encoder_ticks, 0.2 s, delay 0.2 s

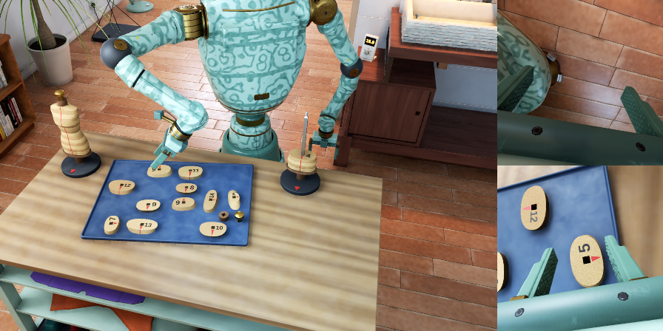R joints 107 56 -134 116 -152 116 133, 371 -426 903, -12 -63 -76, -96 26 -7, 61. L joints 8 38 -103 55 -18 -22 100, 12 358 462, 0 0 -100, 47 88 0, 110. Torso joints 336. Base. Camera 1567 -459 1862, -73 21 -65, 28 96 0
3265,2682,528,3368,321,3369,3559,61,2134,2479,874,2673,1849,1798,3182,110,336,0,0,2048

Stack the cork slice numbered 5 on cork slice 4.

3240,2672,536,3353,321,3357,3572,61,2134,2478,874,2672,1850,1798,3182,110,336,0,0,2048
